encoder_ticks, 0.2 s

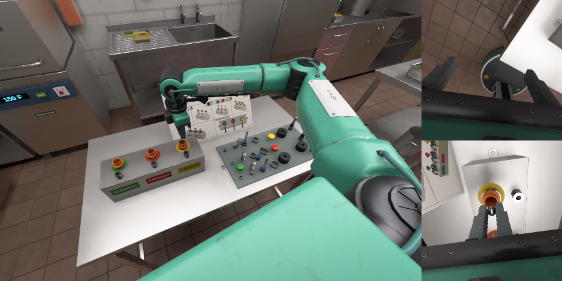R joints 87 37 -90 104 -93 89 -21, 570 -140 188, 0 0 -100, -100 3 0, 14. L joints 94 78 -84 123 96 -98 60, 449 393 275, 0 0 -100, 26 -97 0, 110. Torso joints 670. Base. Head -27 48. Camera 125 -33 650, 59 -31 -75, -46 -89 0
3042,2467,1023,3229,993,3058,1807,14,3123,2934,1090,3442,3144,932,2732,110,670,0,0,2048,1739,2598

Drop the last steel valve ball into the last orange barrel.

3032,2460,1019,3224,976,3045,1840,11,3123,2934,1090,3443,3144,932,2733,110,670,0,0,2048,1740,2598
